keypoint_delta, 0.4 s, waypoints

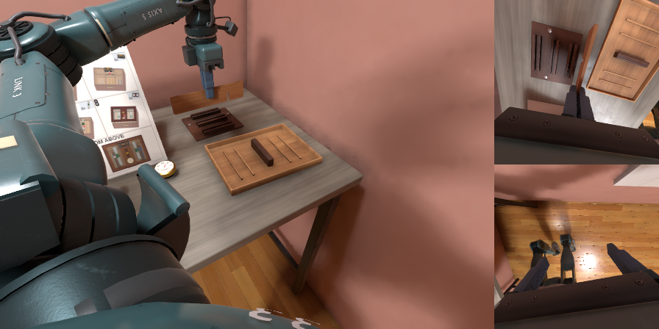R 389 167 -91, 1 100 1, 71 0 -71, 110. L -99 257 564, 0 100 1, 50 1 -86, 3. Base. Head 45 42. Camera 400, 0 67 74, 100 0 0

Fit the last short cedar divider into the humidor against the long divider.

R501499502499500497499500497 L516453416497499501501499493 B500500500
